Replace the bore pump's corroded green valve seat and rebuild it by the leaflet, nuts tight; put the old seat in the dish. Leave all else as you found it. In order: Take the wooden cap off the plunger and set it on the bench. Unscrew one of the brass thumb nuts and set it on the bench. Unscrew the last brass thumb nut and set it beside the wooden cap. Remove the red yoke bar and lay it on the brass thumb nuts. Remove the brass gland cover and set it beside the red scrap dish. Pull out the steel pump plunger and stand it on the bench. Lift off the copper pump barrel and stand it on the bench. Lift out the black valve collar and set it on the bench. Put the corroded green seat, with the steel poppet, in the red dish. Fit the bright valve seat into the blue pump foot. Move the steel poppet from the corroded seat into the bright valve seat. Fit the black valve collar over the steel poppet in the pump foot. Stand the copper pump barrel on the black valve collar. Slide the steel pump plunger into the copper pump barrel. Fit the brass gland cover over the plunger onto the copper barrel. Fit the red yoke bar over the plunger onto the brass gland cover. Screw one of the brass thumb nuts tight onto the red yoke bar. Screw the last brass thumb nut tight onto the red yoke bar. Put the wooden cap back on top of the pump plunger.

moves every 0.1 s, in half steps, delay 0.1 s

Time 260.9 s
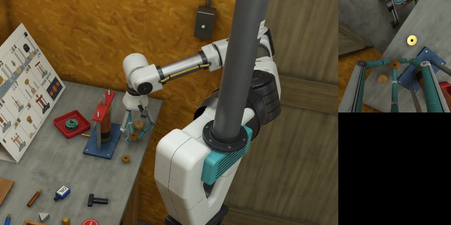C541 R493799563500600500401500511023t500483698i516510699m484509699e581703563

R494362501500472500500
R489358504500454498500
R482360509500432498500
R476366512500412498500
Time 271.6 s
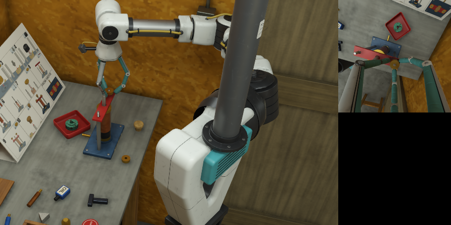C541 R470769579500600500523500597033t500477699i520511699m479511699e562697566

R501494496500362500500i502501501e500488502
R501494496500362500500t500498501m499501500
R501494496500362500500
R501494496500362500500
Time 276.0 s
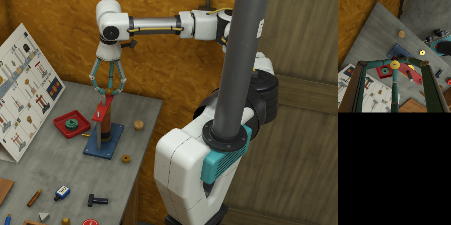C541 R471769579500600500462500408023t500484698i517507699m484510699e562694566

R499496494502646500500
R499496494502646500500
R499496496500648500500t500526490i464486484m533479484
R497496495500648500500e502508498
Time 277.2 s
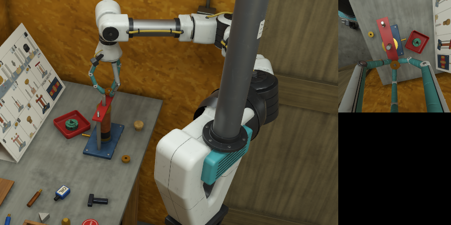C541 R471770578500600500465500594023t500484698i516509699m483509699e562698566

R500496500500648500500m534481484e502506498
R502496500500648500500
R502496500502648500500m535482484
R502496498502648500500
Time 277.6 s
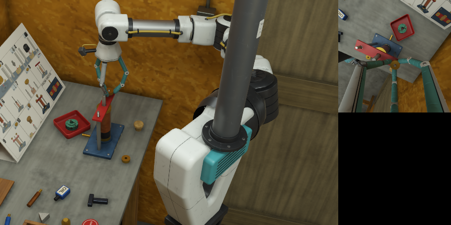C541 R470770579500600500546500589023t500484698i516509699m483509699e561699565

R502496498500640500500e504508499
R504496499500602500500
hold
hold
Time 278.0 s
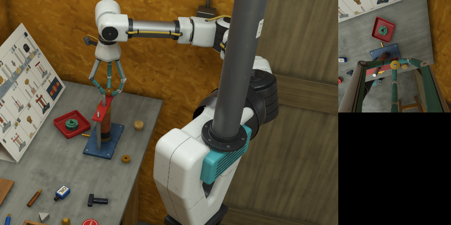C541 R470770579500600500589500545023t500484698i516509699m483510699e562700565

hold
R505496497500502500500t500525491m535482483
hold
hold
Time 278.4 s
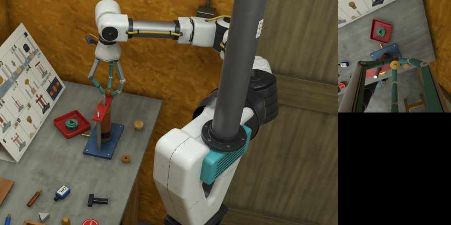C541 R470770579500600500591500542023t500484698i516509699m483510699e562700565

hold
R505496497500496500500t500513496i481493493m519491493
R505496497500488500500t500499500i500500501m500500501
R505496497500468500500i501500500m499500500
R503496496500446498500t500499500i501501500m499501500
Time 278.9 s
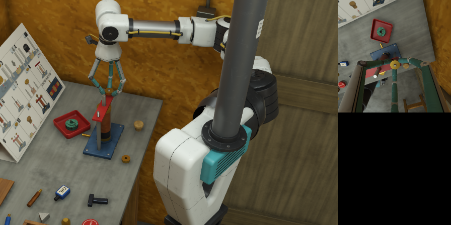C541 R470769579500600500586500551028t500481699i518510700m482510699e562700565

R502494498500414498500t500500499i501501499m499501499
R500490498500390500500t500499500i501501500m498502500
R500486498500372500500t500495500i503502500m497502500e504486503
R501486496500366500500t500494500i503502500e506482503
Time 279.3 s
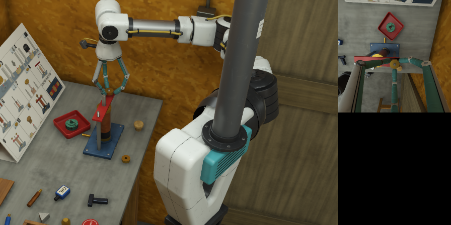C541 R471769579500600500550500587032t500478699i520511699m480512699e562699565

R501488496500364500500t500495500m498501500e504484503
R499492496500362500500t500499500e502486502
R501496496500362500500
R500496498500362500500
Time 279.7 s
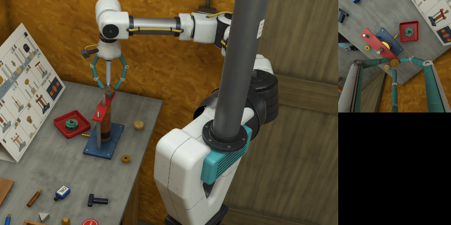C541 R471767579500600500475500597038t500474699i522512699m478513699e562696566

R501498496500362500500
R499498496500362500500
R499498496500362500500
R499496496500362500500e498490502
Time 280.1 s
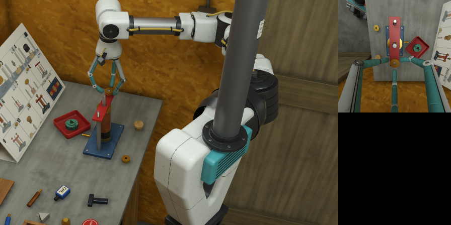C541 R471768579500600500414500551038t500475699i522512699m478513699e562696566

R500496498500362500500
R500496498500362500500
R502498498500362500500
R500498498500362500500
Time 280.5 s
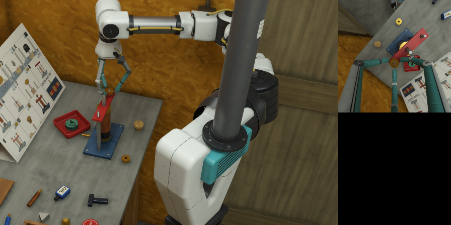C541 R471767579500600500403500476038t500475699i522512699m478513699e562695566

R501496496500362500500e498490502
R501496496500362500500
R501496496500364500500
R501498496500364500500
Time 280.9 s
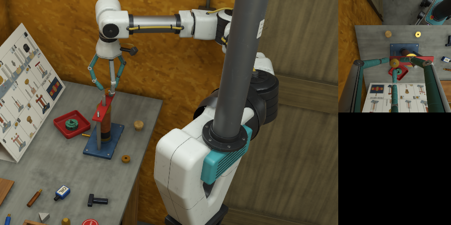C541 R471767579500600500448500415038t500475699i522512699m478513699e562693566

R500498498500362500500
R498498498500362500500e502494500
R501496496500362500500
R501496496500362500500
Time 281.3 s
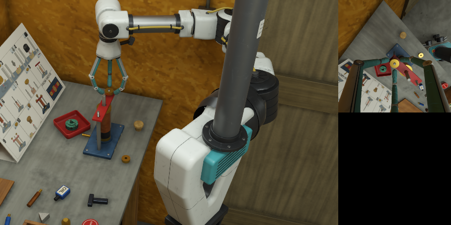C541 R470767579500600500523500403038t500475699i522512699m478513699e562693566

R501502496500362500500
R501506496500362500500e502496500
R501508496500362502500
R501508496500370502500
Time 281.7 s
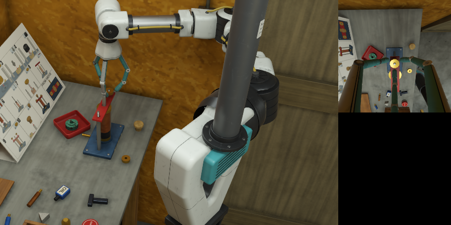C541 R471768579500600500585499447038t500475699i522512699m478512699e561692567

R500506498500406502500
R500502498502448500500
hold
hold
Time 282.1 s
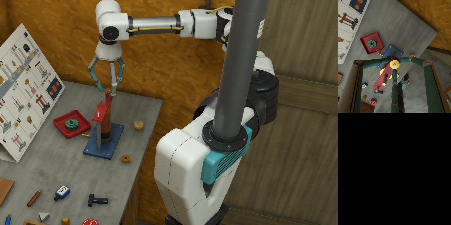C541 R471769579500600500599500485038t500475699i522512699m478513699e562692566

R501496496500498500500
hold
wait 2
R501498496500502500500t500503500i496498500m503498500
R501498496500504500500
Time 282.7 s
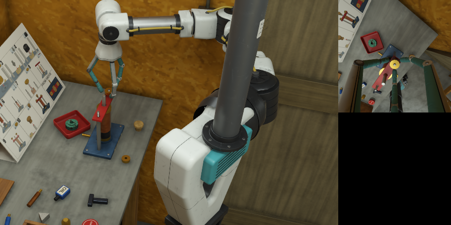C541 R471769579500600500599500486036t500476699i521512699m479512699e562692566

R501498496500510500500t500503500i496498500m503498500
R500498498500518500500t500503501i496498501m503498501
R500498498500534500500t500503500i496498500m503498500
R501498496500556500500t500504500i501500500m504498500e502498500
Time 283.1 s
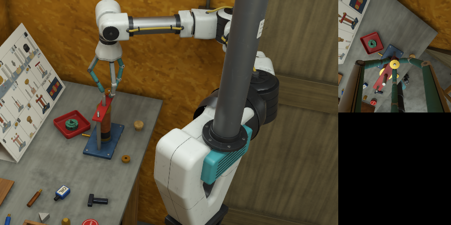C541 R471769579500600500597500477027t500480699i517510700m482510700e562692566

R501498496500584500500t500505500m501500500
R501498496500610500500t500509497i486493495m512493496
R500498498500626500500t500516494i473486490m521487491
R502498498500634500500t500518493i471485489m523485490
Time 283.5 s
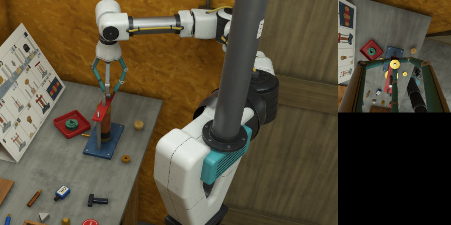C541 R470770579500600500577500436025t500482699i517509699m484510699e562693566

R501496496500636498500i473486489m523486490e498502500
R501496496500638498500m524487490
R501496496500638498500i475485490
R501496496502638500500
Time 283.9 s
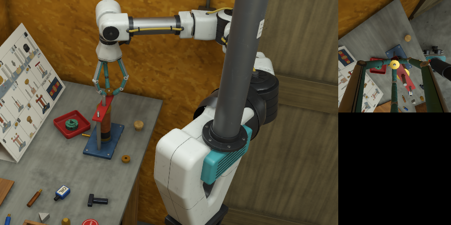C541 R471770579500600500511500401023t500482699i515510699m484508699e562694566

R501496496502636500500
R501496496502636500500e504506499
R501496496500636500500
R501496496500638500500
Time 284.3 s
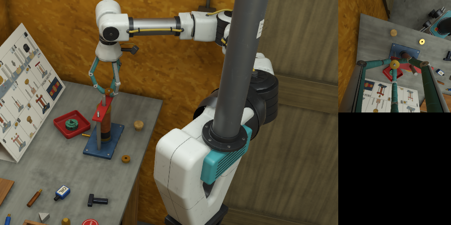C541 R471770579500600500439500421023t500482699i516509699m484509699e562695566

R501496496500638500500
R501496496500638500500e500504500
R501496496500638500500
R501496496500638500500
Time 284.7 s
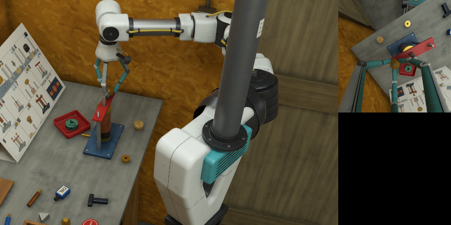C541 R471770579500600500401500487023t500482699i516509699m484509699e562696566

R501496496500636500500i475485489m525488490
R501496496500636500500
R501496496500636500500e496506499
R499496496500638500500
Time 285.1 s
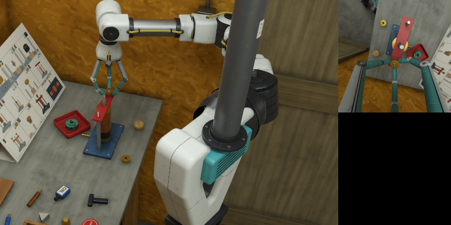C541 R471770579500600500420500560023t500482699i516509699m485510699e562698566

R499496496500638500500
R499496496500638500500i473485489m525486490
R499496496500638500500e498504500
R500496498500638500500
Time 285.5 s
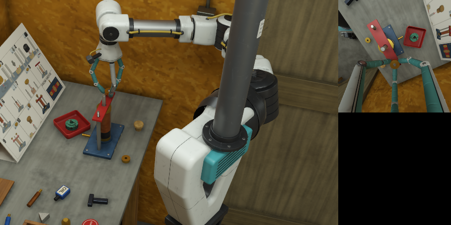C541 R471770579500600500495500600023t500482699i516509699m484509699e562699566

R501496496500636500500
R501496496500636500500
R501496496500636498500
R501496496500630498500e498508498
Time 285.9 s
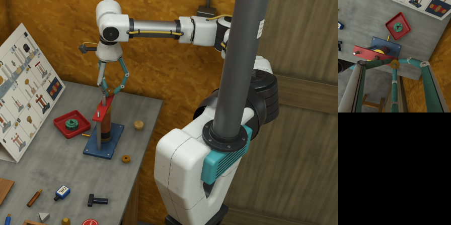C541 R471770579500600500558500581023t500482699i516509700m485509699e562700565

R500496498500594500500
R500496498502554500500t500518494i472485488m525487489
hold
Rt500519493i471484487m526486488
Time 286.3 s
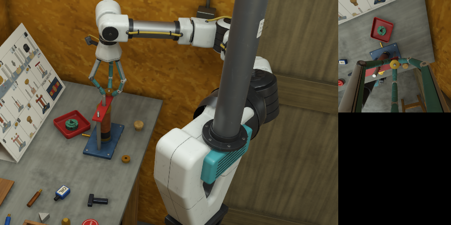C541 R471770579500600500590500543023t500482699i516509700m485509699e562701565

Rm527486488
hold
R500496498500498500500t500510497i485492495m514493495
R500496498500494500500t500500501i500500501m500500501
R500496498500480500500t500499500i501500500m499500500
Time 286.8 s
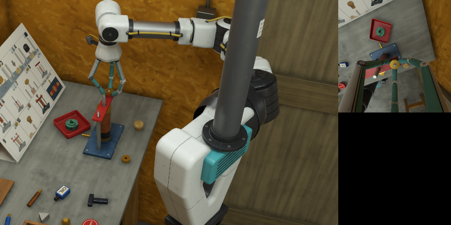C541 R471770579500600500591500542024t500482699i516509700m484509699e561701565

R501496496500460500500t500499500i501500500m499501500
R501496496500432500500t500499499i502501499m499501499
R501492496500402500500t500498499m499502499
R501488496500380500500t500495500i504503500m496503500e504488503
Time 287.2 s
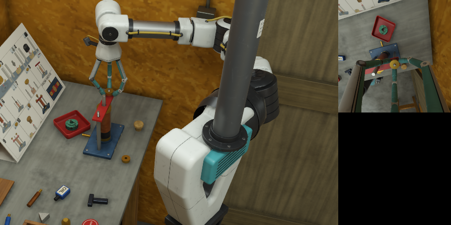C541 R471770579500600500577500564029t500479699i518511700m482510699e562700565

R501484496500368500500t500495501i504502500e501482504
R501486496500364500500t500497501e501482504
R501490496500362500500i501500500m499500500
R500494498500362500500
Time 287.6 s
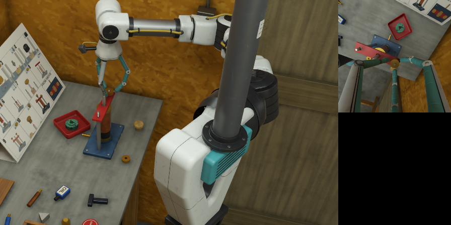C541 R471768579500600500514500599038t500474699i522513700m478513699e562698566

R500496498500362500500
R500496498500362500500
R501496496500362500500e500488502
R501496496500362500500
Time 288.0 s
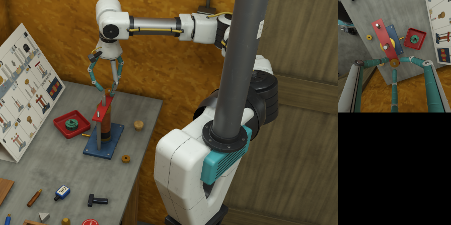C541 R471768579500600500440500580038t500474699i522513700m478513699e562697566

R501496496500362500500
R501498496500362500500
R501498496500362498500
R501498496500362498500e496490501
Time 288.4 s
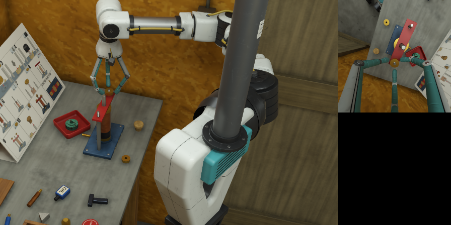C541 R471767579500600500401500515038t500474699i522513700m478513699e562696566

R499498496500362500500
R498498498500362500500
R500498498500362500500
R500498498500362500500
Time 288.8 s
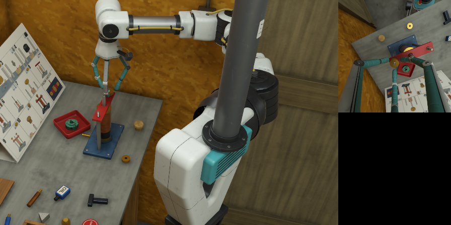C541 R471768579500600500425500434038t500474699i522513700m478513699e562694566

R501496496500362500500e504494501
R501496496500362500500
R501496496500362500500
R501498496500362500500
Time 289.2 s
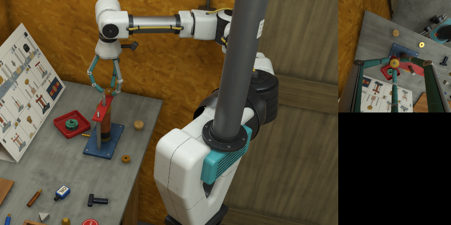C541 R471768579500600500484500401038t500474699i522513700m478513699e562693566

R500498498500362500500e504494501
R500500498500362502500
R501502496500362502500
R501508496500362500500e502496500
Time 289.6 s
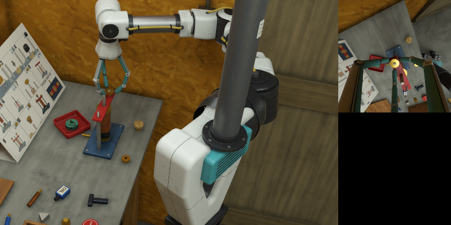C541 R471768579500600500558500419038t500474699i522513700m478513699e562693566

R501510496500362500500e500498500
R501508496500386500500e502496500
R501504496500428500500
hold
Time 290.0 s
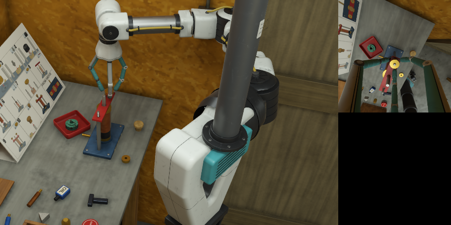C541 R471770579500600500598500481038t500474699i522513700m478513699e562692567

hold
hold
hold
Rt500502500i497499500m502499500
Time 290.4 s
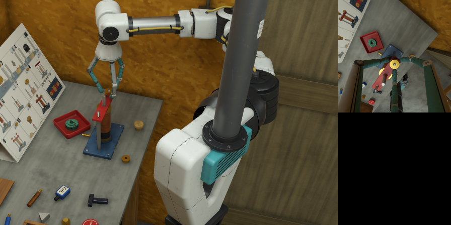C541 R471770579500600500599500485038t500474699i522513700m478513699e562692567

R500498498502502500500t500505500i495497500m504498500
R500498498502508500500m504498500
R500498498500518500500t500505500i495497500m504498500
R501496496500536500500t500505500i495497500m504498500
R501496496500556500500t500499500i499500500m500499500
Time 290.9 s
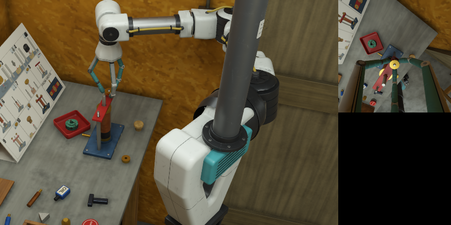C541 R471770579500600500598500480028t500480700i517510700m482511700e562692567

R501498496500588500500t500509497i487493495m512492496
R501498496500616500500t500520492i474486488m524484489
R501498496500636500500t500528489i465481483m533480484e500504500
R499496496502644500500t500526490
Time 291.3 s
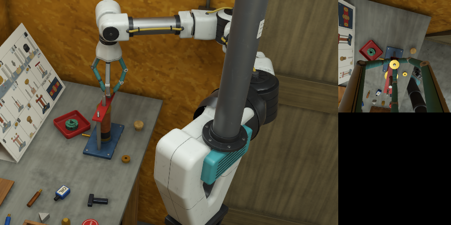C541 R471770579500600500576500435023t500482698i516508699m485510699e562693566

R501496496502646500500t500522492i469485486m527482487
R501496496502648500500t500518494i473487489m523484490
R501496496500648500500t500520493i472487488m524483489
R501496496500648500500t500518494i474487489m523484490e502508498
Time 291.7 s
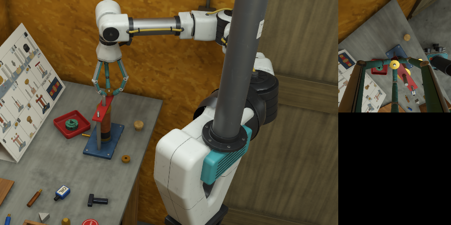C541 R471770579500600500503500400023t500482698i516508699m485510699e562695566

R501496496500648500500t500517494i475488490m522485490
R501496496500648500500
R501496496500648500500t500518494i474487489m524484489e500502500
R501496496500648500500t500517495i475488490m522485490
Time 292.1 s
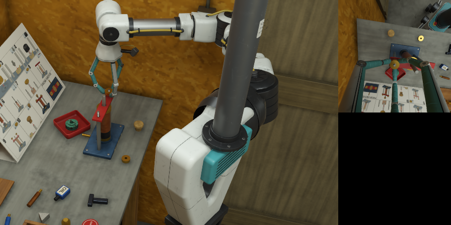C541 R471770579500600500428500430023t500482698i516509699m485510699e562696566

R501496496500648500500t500520493i472486488m525483488
R501496496500648500500t500518494i474487489m524484489
R500496498500646500500t500517495i475488490m522485490
R501496496500646500500t500518494i474487489m524484489e502510498
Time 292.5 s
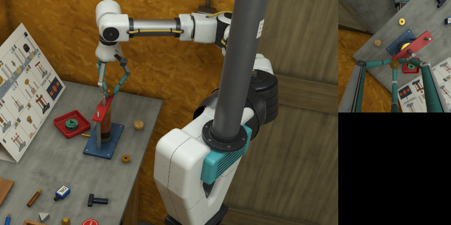C541 R471770579500600500401500517023t500482698i516509699m485510699e562697566

R501496496500648500500t500517495i475488490m522485490
R501496496500648500500
R501498496500648500500e496506499
R501496496500648500500
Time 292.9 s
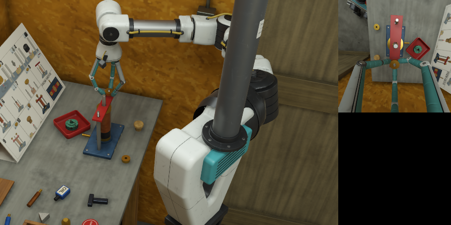C541 R471770579500600500446500584023t500482698i516509699m484510699e562699566

R501496496500648500500t500518494i473487489m524483489
R501496496500648500500t500517495i475488490m522484490
R501498496500648500500e500510498
R501498496500648500500m522485490
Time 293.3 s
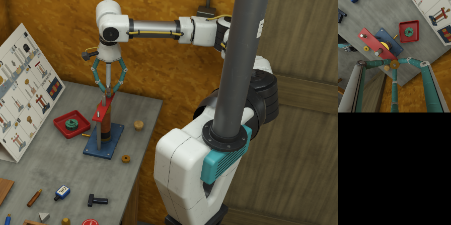C541 R471770579500600500516500599023t500482698i515509699m484510699e562700565

R501496496500648498500
R501496496500640500500t500518494i473487489m524484489
R501496496500600500500t500521492i470485486m527482487
R501496496500556500500t500523491i467483485m530480485
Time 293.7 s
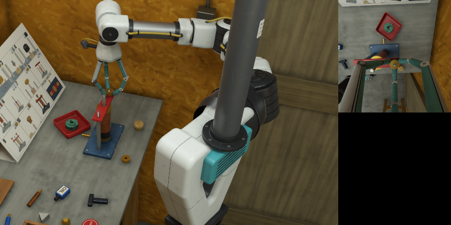C541 R470770579500600500583500556023t500482698i515509699m484510699e562702565

Rt500516495i475488490m522485490
Rt500519494i472486488m525483488
Rt500516495i475488490m522485490
hold
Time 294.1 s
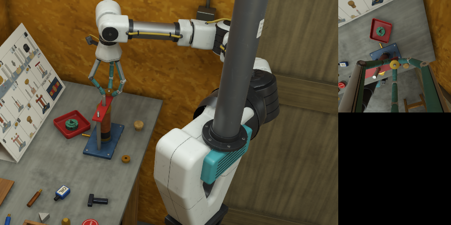C541 R471770579500600500590500543023t500482698i515509699m484510699e561702565

R501496496502498500500t500508498i487494496m511492496
R501496496502494500500t500501500i499500500m501500500e502492502
R501496496500480500500t500499500i501500500m499500500
R501498496500460500500t500499500i501501500m499500500
R501496496500432500500t500498500i501501500m499500500
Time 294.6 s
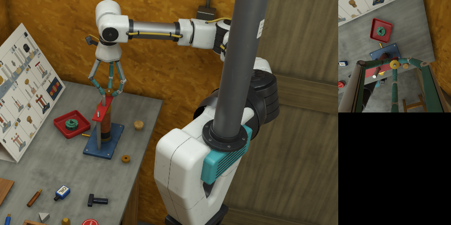C541 R470770579500600500588500548027t500480699i518510700m483511699e561701565

R500490498500402500500t500498500i502501500m498501500
R500484498500380500500t500496499i503501499m497503499
R500482498500370500500t500498500i503501500m497502500e499482504
R500484498500364500500t500498500
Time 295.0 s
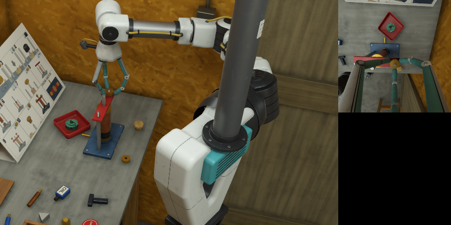C541 R471769579500600500550500587034t500477698i520512699m480512699e561700565

R501490496500364500500t500499501
R501494496500362500500t500498501m499500500
R501496496500362500500i501500500
R501496496500362500500e500490502
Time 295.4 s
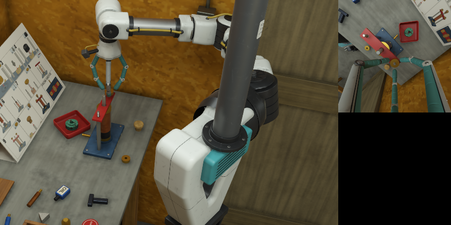C541 R471768579500600500475500597037t500475700i521512700m478513699e562698566

R501498496500362500500
R500498498500362500500
R500498498500362500500
R500496498500364500500e500488502
